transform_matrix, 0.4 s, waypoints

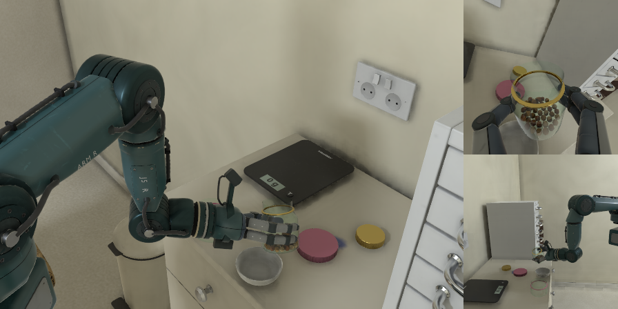R 434 428 118, 95 23 -23, 31 -85 44, 54, tips 0 -37 121, 10 31 123, -10 32 123. Camera 409 -179 681, -9 82 -57, 99 11 0
matrix: 0.092 0.309 0.947 0.434 0.483 -0.845 0.229 0.428 0.871 0.436 -0.227 0.118; gripper: 0.054; thumb: 0.000 -0.037 0.121; index: 0.010 0.031 0.123; middle: -0.010 0.032 0.123

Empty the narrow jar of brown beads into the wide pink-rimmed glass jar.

matrix: -0.031 0.313 0.949 0.378 0.680 -0.689 0.250 0.442 0.732 0.653 -0.192 0.116; gripper: 0.039; thumb: 0.000 -0.004 0.113; index: 0.010 -0.001 0.113; middle: -0.010 -0.001 0.112
